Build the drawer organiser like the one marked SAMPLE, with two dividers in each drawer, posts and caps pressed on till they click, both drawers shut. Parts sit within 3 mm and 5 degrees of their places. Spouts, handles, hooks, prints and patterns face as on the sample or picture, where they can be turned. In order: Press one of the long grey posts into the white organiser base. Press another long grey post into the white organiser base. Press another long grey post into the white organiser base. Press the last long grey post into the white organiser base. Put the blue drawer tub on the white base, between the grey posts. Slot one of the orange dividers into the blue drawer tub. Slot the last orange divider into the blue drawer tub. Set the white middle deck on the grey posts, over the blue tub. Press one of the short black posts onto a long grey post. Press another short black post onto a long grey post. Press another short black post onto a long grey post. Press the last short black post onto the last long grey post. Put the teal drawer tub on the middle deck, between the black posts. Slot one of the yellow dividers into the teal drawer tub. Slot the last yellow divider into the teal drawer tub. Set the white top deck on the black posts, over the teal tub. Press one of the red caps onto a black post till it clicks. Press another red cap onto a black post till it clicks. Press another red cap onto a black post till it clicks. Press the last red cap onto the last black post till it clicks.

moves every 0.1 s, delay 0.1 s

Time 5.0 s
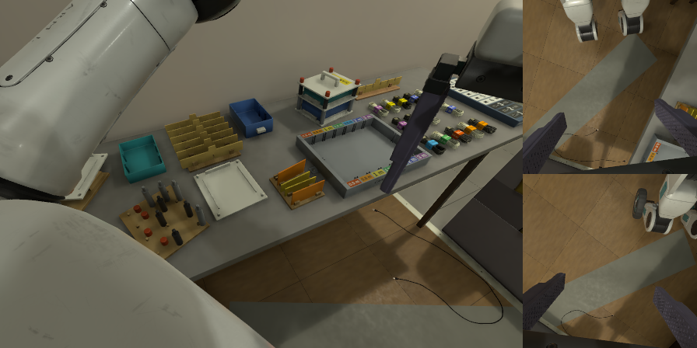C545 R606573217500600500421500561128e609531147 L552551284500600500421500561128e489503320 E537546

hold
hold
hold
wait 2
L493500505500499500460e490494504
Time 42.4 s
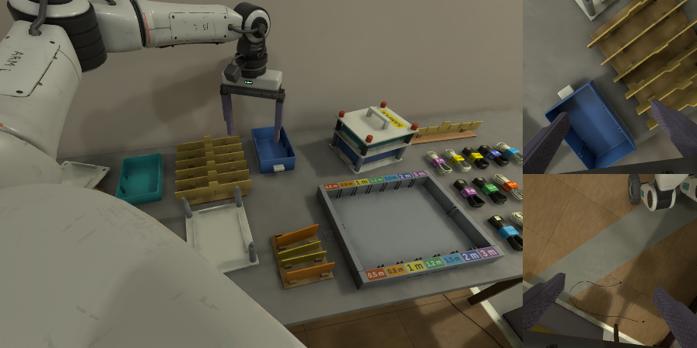C545 R622573209500600499447500585128e605531140 L495600383500600499404500527118e434524339 E540546

hold
hold
R501500501
hold
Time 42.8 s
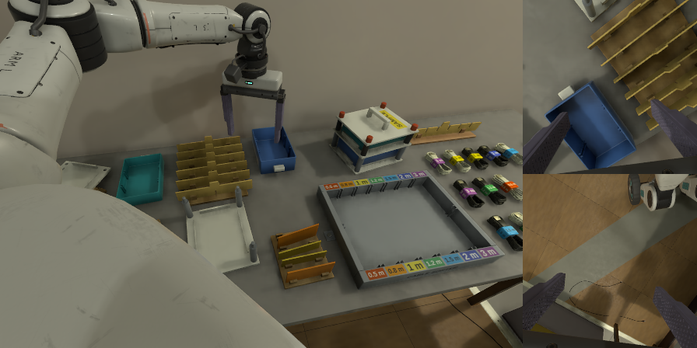C545 R622573209500600500447500585128e605531141 L495600383500600500404500527118e435524340 E540546

hold
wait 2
L506500504500495500500
L512500509500488500500
L521501514500481500500
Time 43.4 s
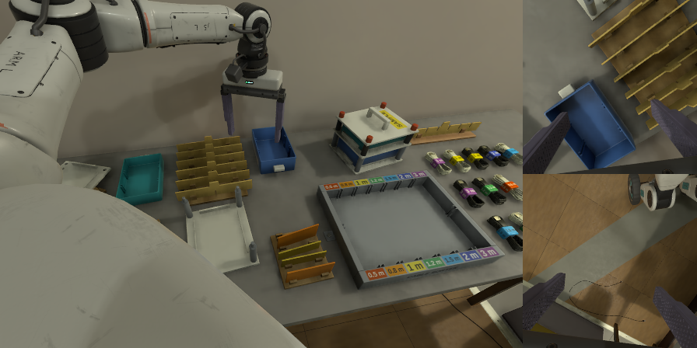C545 R623573210500600500447500585128e605531141 L496600383500600500403500526118e436524340 E540546

L527503518500476500500
L525511518501477500500
L519518514501482500500
L510519508501490500500
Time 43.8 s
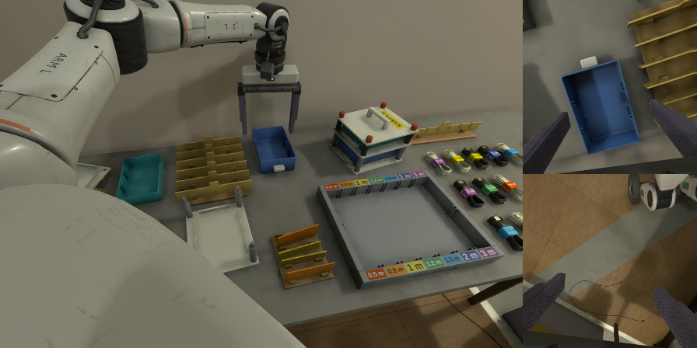C545 R623573210500600500447500585128e605531141 L506602391500600499400500492118e451526342 E540546

L504515503
L501508501
L500502500500500500500
L500500500
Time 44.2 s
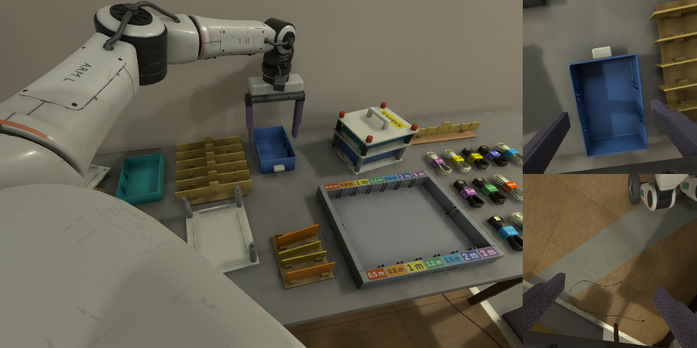C545 R623573210500600500447500585128e605531141 L509608393500600500402500483118e456529342 E540546

hold
L500501500
L500505500
L499511500500500499500
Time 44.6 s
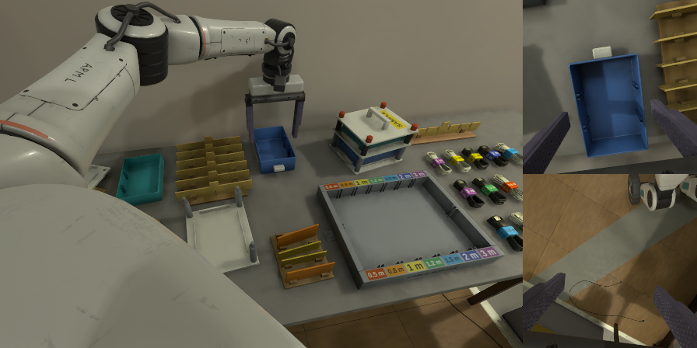C545 R623573210500600500447500585128e605531141 L509609393500600500402500482118e456529342 E540546

L499516500
L499518500
L500515500
L500510500
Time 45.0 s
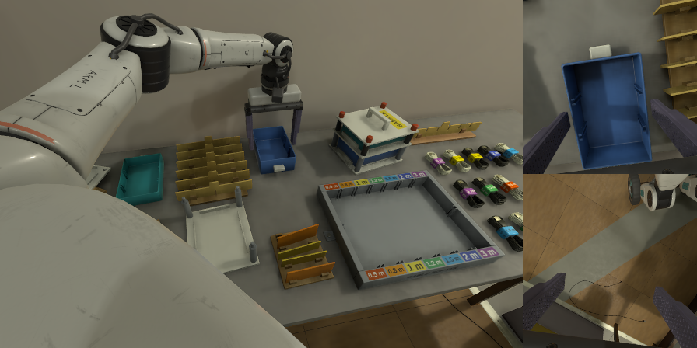C545 R623573210500600500447500585128e605531141 L509616393500600500402500482118e455532342 E540546

hold
hold
L501500500500500500495
hold
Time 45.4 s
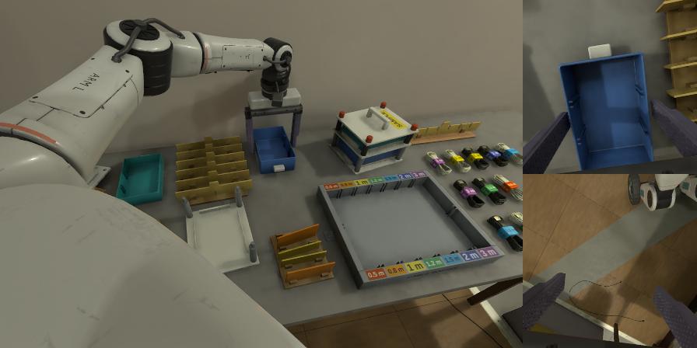C545 R623573210500600500447500585128e605531141 L509618393500600500402500482118e456534342 E540546

L500500500
L500500500500500500495
hold
L500500500500500500495
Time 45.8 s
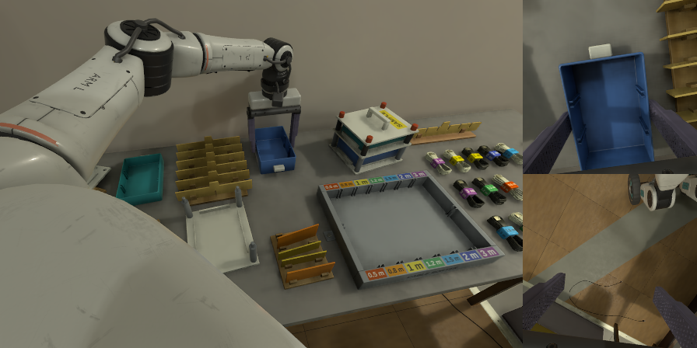C545 R623573210500600500447500585128e605531141 L509618393500600500402500482108e456534342 E540546

hold
L500500500500500500495
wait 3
L500500500500500500495
hold
hold
L500491500
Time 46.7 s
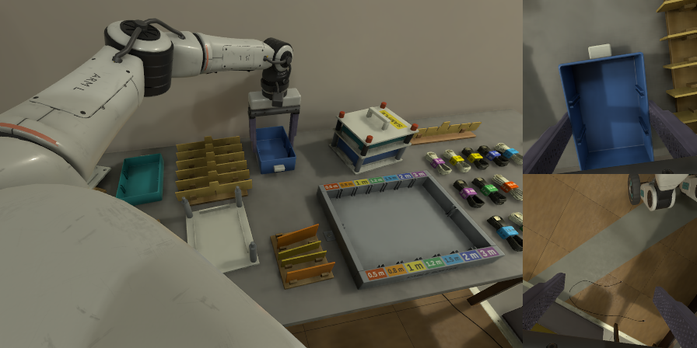C545 R623573210500600500447500585128e605531141 L509618393500600500402500482101e456534342 E540546

L500479499
L499466494
L497457485500499500500e482474498
L494456470
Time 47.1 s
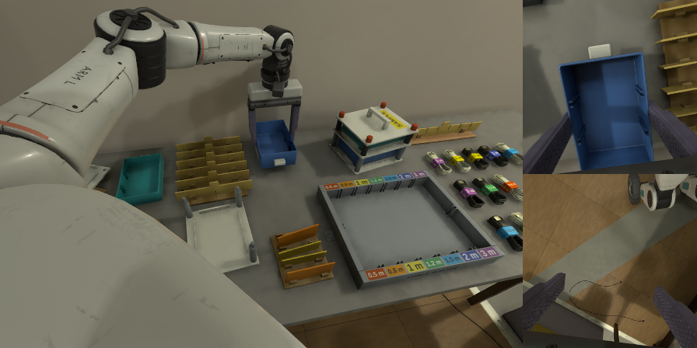C545 R623573209500600500447500585128e605531141 L509609392500600500402500482101e453529342 E540546

L492462456499498500500
L491474447
L490485442499498501500
L489494439499498501500
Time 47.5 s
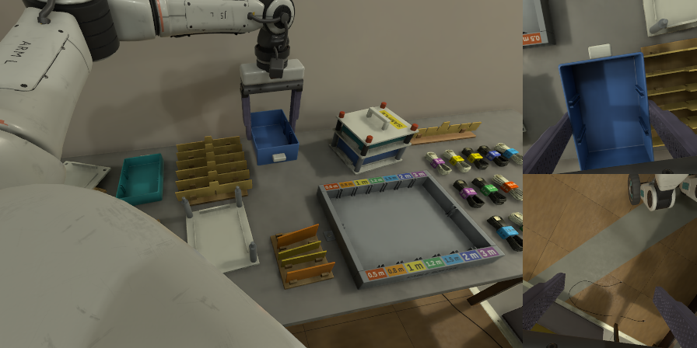C545 R623573210500600500447500585128e605531141 L506593374501600501402501480101e438519340 E540546

L489498438498498500500e474496492
L490500440498498500500
L491500442498498500500
L492501450
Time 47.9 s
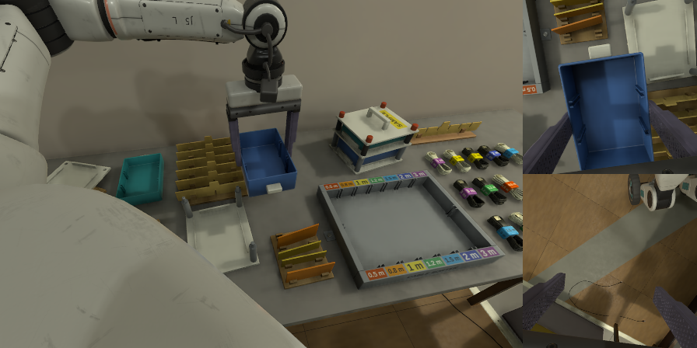C545 R623573210500600500447500585128e605531141 L501591347501600501403501477101e426518336 E540546

L493501461499499500500
L496500473
L497500483499499500500
L499501492
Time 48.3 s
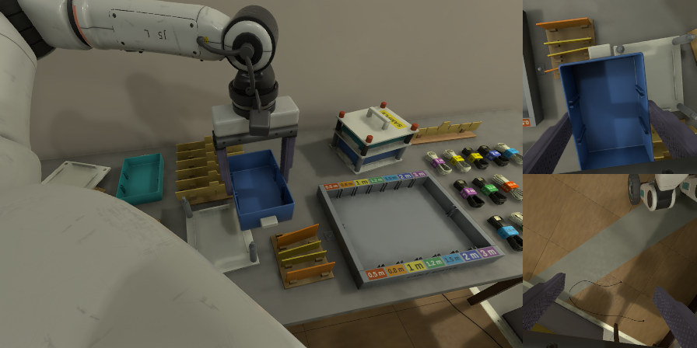C545 R623573210500600500447500585128e605531141 L498591330501600501403501475101e422518335 E540546

L500500497
hold
L500500500
L499500500
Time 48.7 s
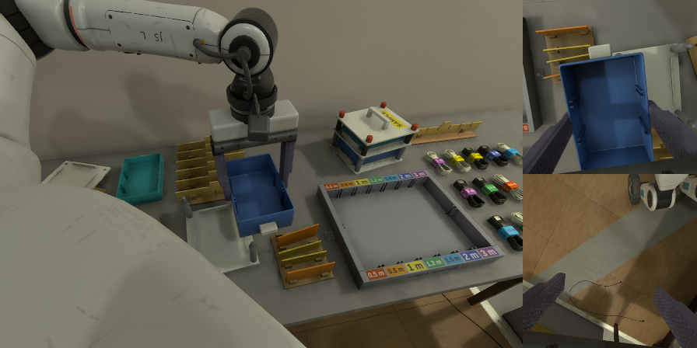C545 R623573210500600500447500585128e605531141 L497591327501600500403501475101e422518335 E540546

L492500497
L483500493
L474500489
L468500486500500501500
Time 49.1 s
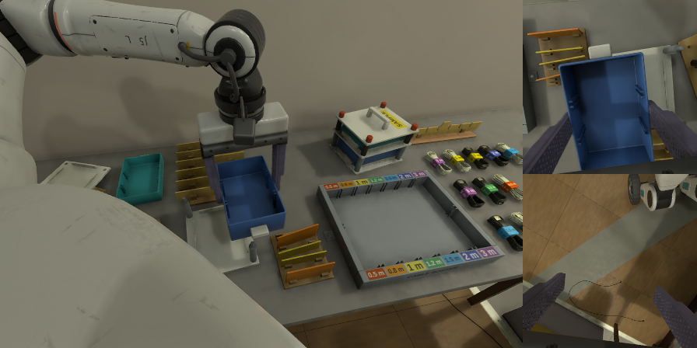C545 R623573210500600500447500585128e605531141 L492591325501600500403501475101e418520333 E540546

L468503486
L472506488
L480510492
L487514495
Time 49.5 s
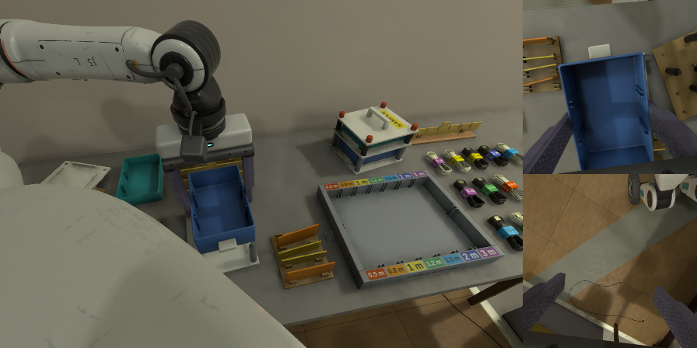C545 R623573210500600500447500585128e605531141 L479593320501600500403501475101e405527327 E540546

L494518497
L498521499500500499500
L499523500
L500524500500500499500
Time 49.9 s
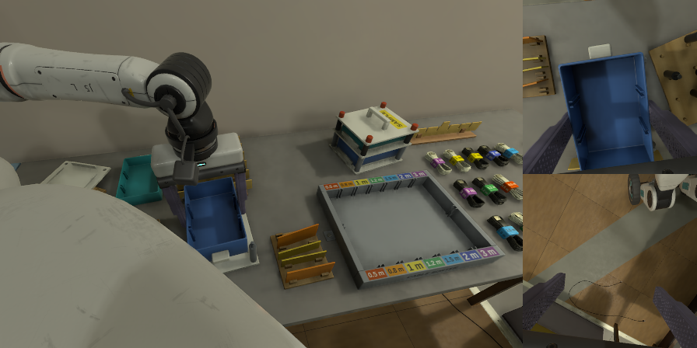C545 R623573210500600500447500585128e605531141 L477601319501600500403501475101e401531324 E540546

L501524500501500498500
L500523500
L500519499
L500515500500499499500
